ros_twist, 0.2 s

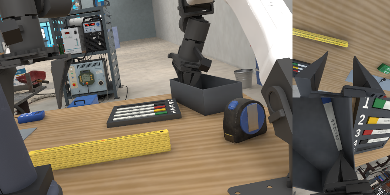R 528 -259 19, 20 34 -92, -17 94 31, 0. L 261 50 108, -2 -3 -100, -1 100 -3, 75. Camera -226 -91 203, 97 -8 -22, -12 -98 -14

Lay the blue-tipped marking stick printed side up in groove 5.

right_twist: {linear: {x: -0.007, y: 0.009, z: -0.004}, angular: {x: 0.07, y: 0.01, z: 0.05}}
right_gripper: {position: 0.000}
left_twist: {linear: {x: 0.000, y: 0.000, z: 0.000}, angular: {x: 0.00, y: 0.00, z: 0.00}}
left_gripper: {position: 0.075}
